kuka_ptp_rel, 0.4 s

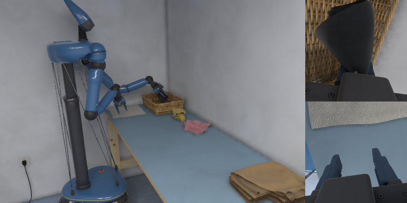R joints -35 -27 144 3 -95 -51, 282 -59 89, 28 27 -92, 96 -9 27, 59. L joints -17 33 76 -10 -67 105, 746 52 133, 67 -3 -74, 74 -3 67, 14. Torso joints 677. Base. Camera -343 -2194 788, 38 88 -28, 91 -41 -5

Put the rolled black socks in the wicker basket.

R: PTP_REL {A1 -0.06, A2 0.00, A3 0.02, A4 -0.03, A5 -0.01, A6 0.05}
L: PTP_REL {A1 0.69, A2 3.84, A3 -12.37, A4 -1.53, A5 12.65, A6 1.57}
L: GRIP(7.8)
